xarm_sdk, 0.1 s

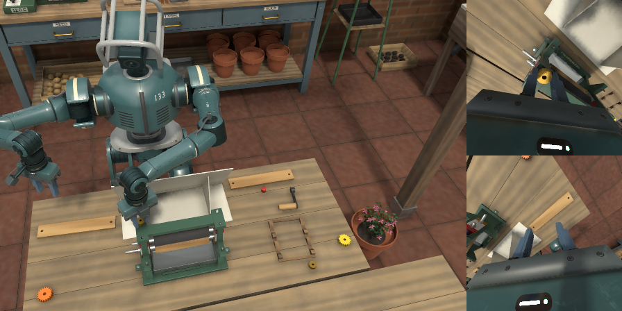R 374 -330 315, 0 0 -100, -52 -86 0, 46. L 500 -63 244, -2 -2 -100, -42 91 -1, 25. Base. Camera 1301 -16 1372, -66 20 -73, 24 97 5
right.set_servo_cartesian([374.4, -330.0, 315.5, 179.9, -0.1, -31.1])
right.set_gripper_position(352)
left.set_servo_cartesian([500.4, -62.9, 243.9, -179.5, -1.2, -155.4])
left.set_gripper_position(195)
base.move(0.0, 0.0, 0.0)

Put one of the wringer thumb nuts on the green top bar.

right.set_servo_cartesian([375.4, -329.4, 315.0, 179.8, 0.0, -31.1])
left.set_servo_cartesian([500.4, -61.1, 241.4, -179.6, -0.7, -154.5])
left.set_gripper_position(1)
base.move(0.1, 0.0, 0.0)
